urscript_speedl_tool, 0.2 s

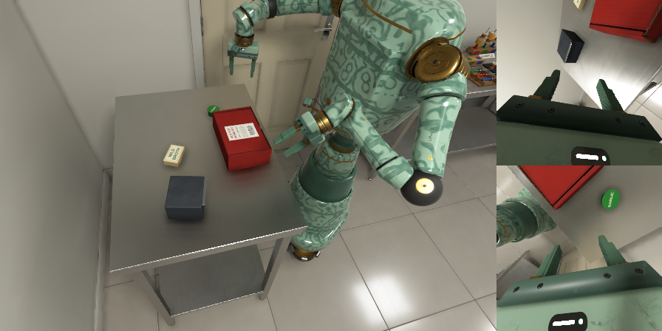R 17 619 990, -1 100 -2, -99 -1 12, 70. L 149 619 594, -79 57 -24, 54 82 18, 70. Base. Camera 809, 5 77 64, 100 -7 0

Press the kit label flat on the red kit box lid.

speedl(in_tool([-0.007, 0.002, -0.003, 0.00, 0.00, 0.00]), a=5) # right
rq_move(93) # right
speedl(in_tool([0.000, 0.000, 0.000, 0.00, 0.00, 0.00]), a=5) # left
rq_move(94) # left
set_base([0.000, 0.000, 0.00])
